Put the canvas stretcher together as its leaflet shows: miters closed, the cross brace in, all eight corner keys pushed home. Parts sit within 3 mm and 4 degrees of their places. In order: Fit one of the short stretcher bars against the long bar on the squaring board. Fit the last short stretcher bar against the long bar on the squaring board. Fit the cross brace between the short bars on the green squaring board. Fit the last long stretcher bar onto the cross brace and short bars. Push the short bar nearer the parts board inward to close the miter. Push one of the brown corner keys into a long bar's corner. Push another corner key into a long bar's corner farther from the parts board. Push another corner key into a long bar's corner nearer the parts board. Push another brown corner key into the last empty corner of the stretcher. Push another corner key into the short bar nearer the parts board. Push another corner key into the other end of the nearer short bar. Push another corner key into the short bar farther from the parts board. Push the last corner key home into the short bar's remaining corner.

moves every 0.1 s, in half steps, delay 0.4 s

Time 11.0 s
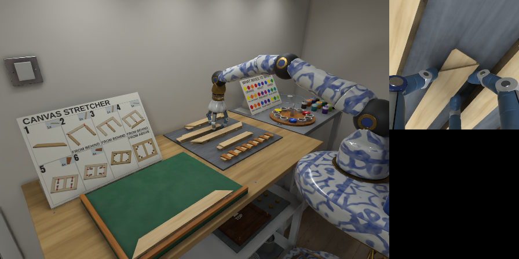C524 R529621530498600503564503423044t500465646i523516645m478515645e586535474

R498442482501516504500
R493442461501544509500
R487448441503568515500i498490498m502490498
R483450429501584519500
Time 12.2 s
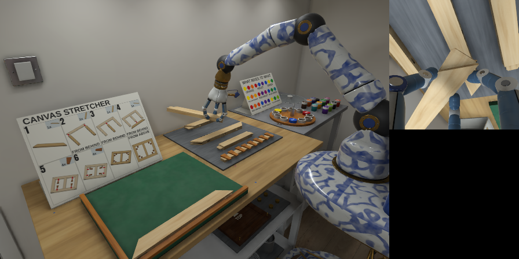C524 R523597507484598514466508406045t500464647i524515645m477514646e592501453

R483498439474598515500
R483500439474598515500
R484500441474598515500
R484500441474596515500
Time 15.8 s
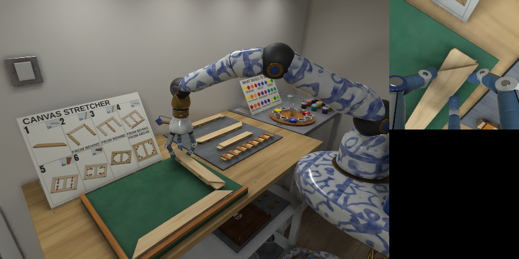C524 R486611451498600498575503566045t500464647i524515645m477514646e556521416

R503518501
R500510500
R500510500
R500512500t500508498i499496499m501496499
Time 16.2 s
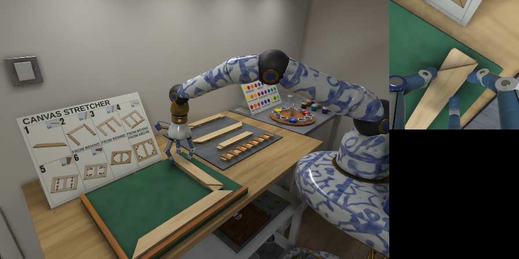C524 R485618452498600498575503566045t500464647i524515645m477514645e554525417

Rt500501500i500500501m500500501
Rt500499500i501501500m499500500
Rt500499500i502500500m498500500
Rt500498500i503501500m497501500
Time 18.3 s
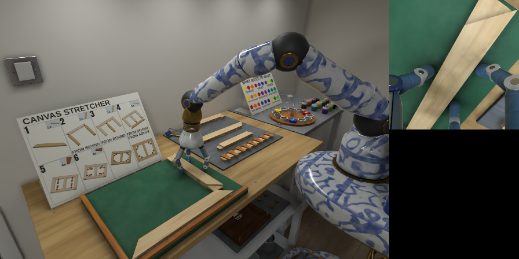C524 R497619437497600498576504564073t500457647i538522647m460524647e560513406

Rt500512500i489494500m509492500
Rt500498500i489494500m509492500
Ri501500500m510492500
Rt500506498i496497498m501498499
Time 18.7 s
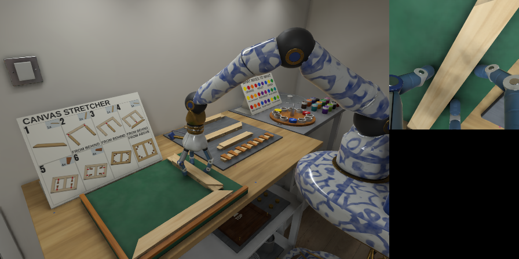C524 R499619435497600498576503564068t500459647i537521647m465522646e561511404

Rt500513497i491494496m505496497
Rt500517496i485491495m509493496
Rm511491496
Ri491491497
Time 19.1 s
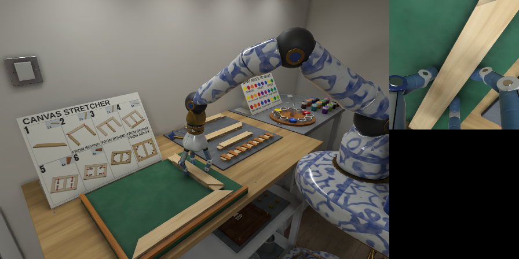C524 R499619435497600498577503564054t500462647i529518647m472517647e561511404

Ri495491498m508491497
Ri496491498m506491497
hold
R500502500t500514496i497490497
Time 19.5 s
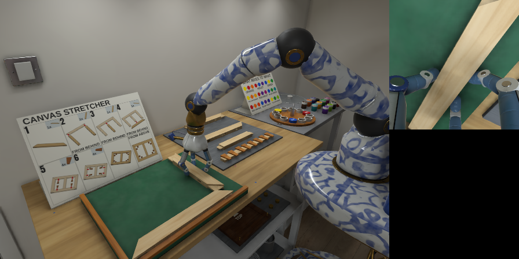C524 R499619434497600498577504564045t500466646i522517645m475517645e561511404

R500500500
R502500496
R509500492m505490498
R511500488i493492497m506493498
R513500487
R513500484
R517500482
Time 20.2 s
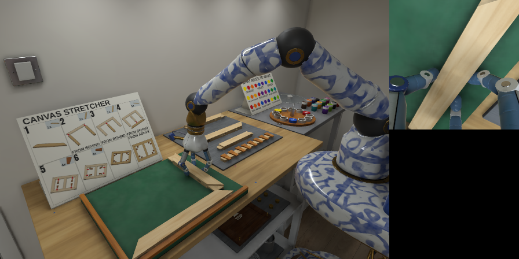C524 R499619434497600498577504564044t500466646i522517645m477517645e561511404

R515500483
R513500484
R511498488
R509498492
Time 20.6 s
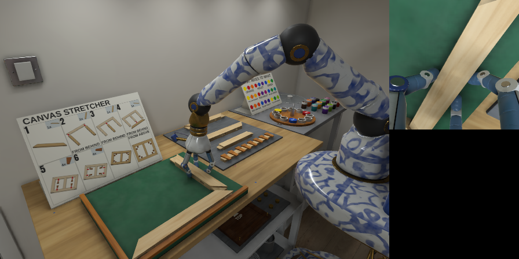C524 R502619431497600498577504564044t500466647i522517645m478517645e563509402

R506500494
Ri494491497m505491497
hold
hold
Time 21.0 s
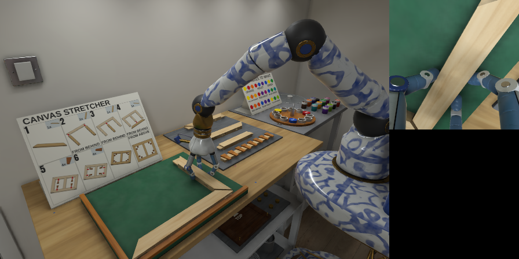C524 R505619428497600498577504564044t500466647i521517645m478517645e565506400

hold
R501498497t500510497i495494498m504494498
Rt500503499i499498499m501498499
Rt500499500i501500500m499500500
Rt500499500i502500500m499500500
Rt500499500i502501500m498501500
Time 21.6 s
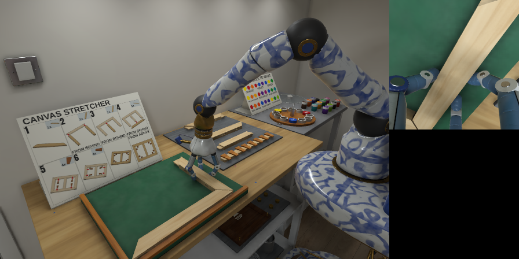C524 R505619427497600498577504564044t500466647i521517645m478517645e565506400

Rt500498500i502501500m498501500
Rt500495500i507503501m493503501
Rt500490499i513504501m488504501
Rt500494499i512503501m489503501
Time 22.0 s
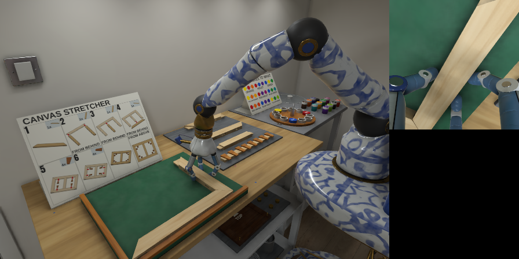C524 R505619427497600498577504564047t500464647i522518645m477518645e566506400

Rt500497500i509502501m491502501
Rm493501501
Rm494501501
Rm495501501
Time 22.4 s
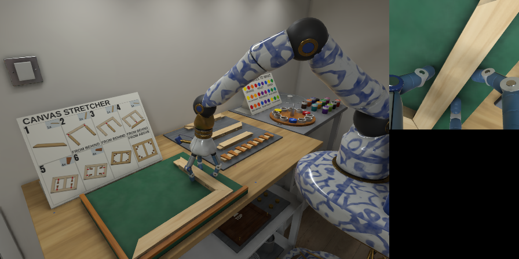C524 R505619427497600498577504564064t500457646i531521646m468521646e566506400

Ri501500500m495501501
hold
R503500501
R504500502
R502496503500500500500
R501488502
R500476500m501501500
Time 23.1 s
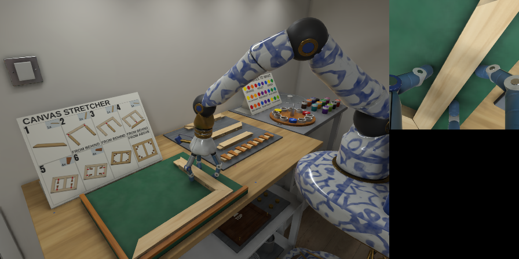C524 R505619427497600498577504564072t500455647i538522646m462522646e566506400

R500466500m503500500
R500456500
R500452500
R500458500
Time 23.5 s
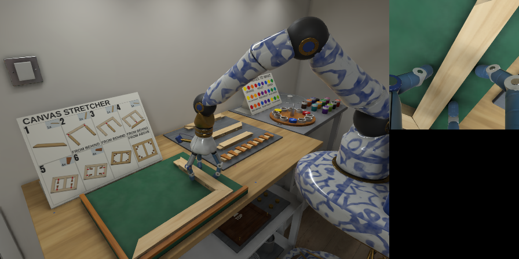C524 R506618427497600498577504564075t500455647i538522646m458522647e566505400

R498470501
R500484500
hold
hold
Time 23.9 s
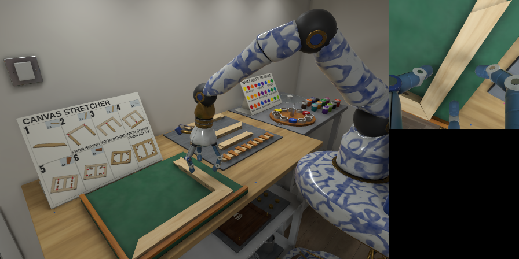C524 R506609427497600498577504564073t500455647i538522646m461523647e570501399

hold
R501496502
R501484502e499484498
R500466500e499466498
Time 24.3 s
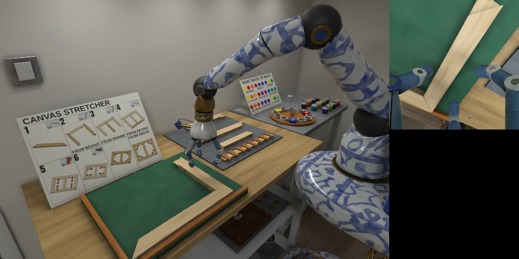C524 R506604427497600498577504564073t500455647i538522646m461522647e572500399

R499454498e500456500
R500448500e503454501
R500448500e504454499
R500456500e500458500
R500466500e497462499
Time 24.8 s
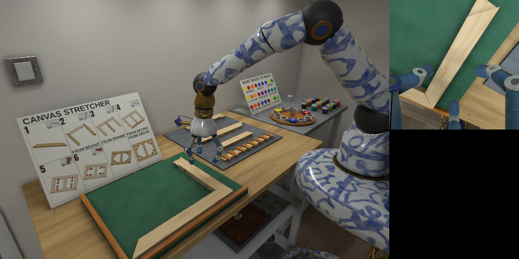C524 R506600427497600498577504564073t500455647i538522646m461522647e572496399

R500476500e494468499
hold
hold
hold
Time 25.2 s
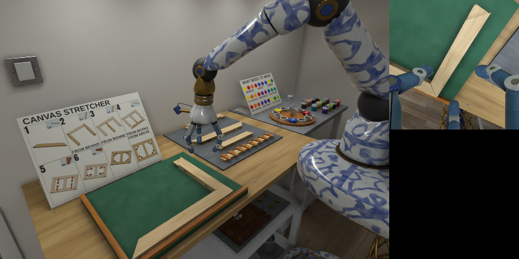C524 R506590427497600498577504564073t500455647i538522646m461522647e572486399

hold
hold
B502498500
B509492501
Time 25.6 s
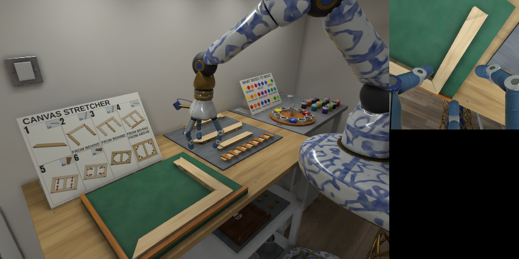C524 R506587427497600498577504564073t500455647i538522646m461522647e571482399

B518485502
B523480503
B520482502
B512490501
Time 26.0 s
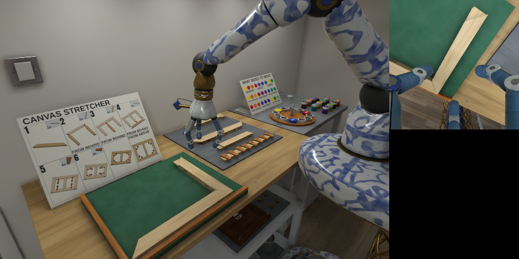C524 R506587428497600498577503564073t500455647i538522646m461522647e572482399

hold
hold
hold
hold
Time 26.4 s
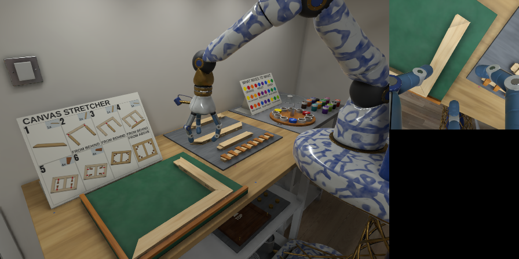C524 R506587439497600497576504565073t500455647i538522646m461523647e572482410

hold
hold
hold
R502504511502490503500t500501500i499499500m501499499
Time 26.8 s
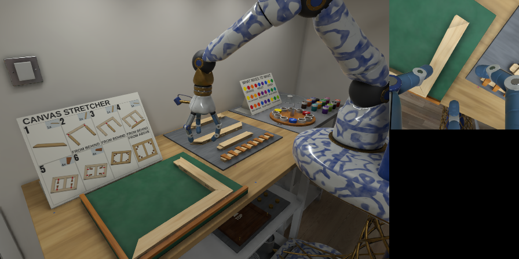C524 R506587439497600498576504565073t500455647i538522646m461523647e571482411

R504510524506476508500t500503500i497498500m504498499
R506520544512454514500t500507499i492495499m508495498
R509528564517434518500t500502500i497498500m503498500
R511532574522422519500t500499500i502501500m498501500
R514530579528416517500
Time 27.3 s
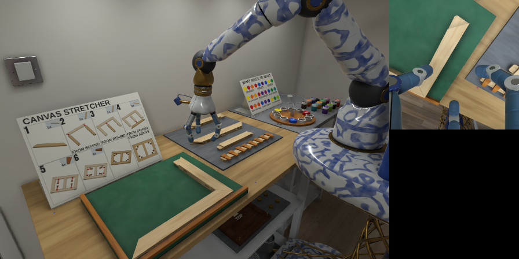C524 R506587440497600498574504567073t500456647i538522646m461522647e572482412

R513526580532412512500
R513524580534410508500
R512520579536410503500
R511514577535410498500
